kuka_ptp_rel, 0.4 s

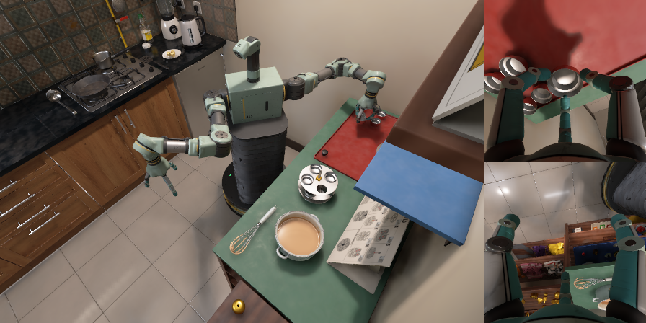R joints 98 -4 74 94 31 134 -51, 426 -484 188, 0 0 -100, 0 100 0, 142, tips 0 -82 147, 71 41 147, -71 41 147. L joints 100 121 -84 117 -136 131 -106, 147 597 98, 1 0 -100, 59 -80 0, 53, tips 0 34 146, 30 -17 146, -30 -17 146. Torso joints 244. Base. Camera 1110 -201 1069, -63 6 -77, 17 98 -6

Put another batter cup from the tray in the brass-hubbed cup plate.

R: PTP_REL {A1 -0.41, A2 -0.04, A3 0.02, A4 0.34, A5 0.43, A6 -0.10, A7 -0.11}
L: PTP_REL {A1 0.03, A2 -13.03, A3 4.94, A4 3.83, A5 0.76, A6 6.71, A7 15.59}
L: GRIP(37.4)
L: SET_index({index_x 1.1, index_y -0.5, index_z 0.0})
L: SET_middle({middle_x -1.0, middle_y -0.1, middle_z 0.1})
SET_torso({t1 3.3})
